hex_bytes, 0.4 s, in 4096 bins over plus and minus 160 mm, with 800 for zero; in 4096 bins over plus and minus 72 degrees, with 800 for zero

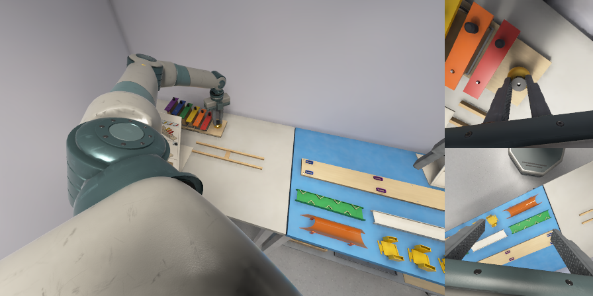R 422 282 127, 0 100 0, -63 0 78, 128. L -29 714 732, 0 100 -1, 90 0 43, 27. Base. Head 51 52. Camera 1550, 0 80 61, 100 0 0

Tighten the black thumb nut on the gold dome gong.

8008008008008008000008007FF8007F7802D1AFFF800800800800800
